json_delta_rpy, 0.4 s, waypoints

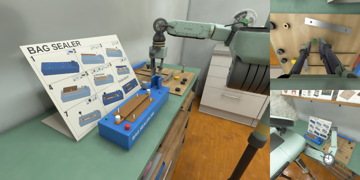R 594 -237 61, 0 0 -100, 100 0 0, 25. Base. Camera 323 460 323, 46 -77 -45, -86 -51 0

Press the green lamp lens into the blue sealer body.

{"arm": {"position": {"x": 0.2, "y": -2.0, "z": -22.9}}}
